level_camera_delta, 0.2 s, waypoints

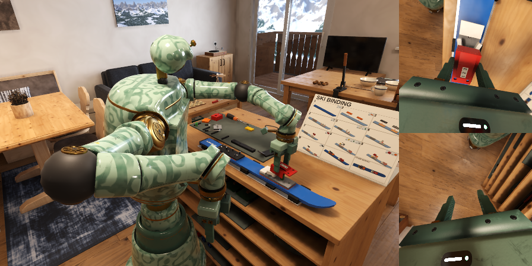R 15 524 477, 0 100 0, 29 0 96, 54. L 301 552 802, -1 100 -1, 80 2 60, 49. Base. Camera 653, -2 44 90, 100 4 0

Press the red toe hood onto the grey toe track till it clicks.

R501500500 L503503503501500500490 B500500500
